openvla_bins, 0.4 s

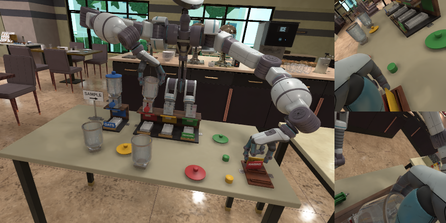R -91 -162 1004, -2 97 25, 93 -7 36, 79, tips 21 8 153, 30 107 155, 6 108 155. L 407 213 832, -8 91 41, 99 12 -6, 42, tips 21 -16 153, 21 -100 155, 9 -56 78. Base. Camera 1316, 6 -91 -41

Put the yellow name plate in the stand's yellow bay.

121 128 138 107 131 114 137 128 128 128 128 128 128 128 128 128 128 128 128 128 128 128 57 128 128 128 128 128 128 128 128 128 128 128 128
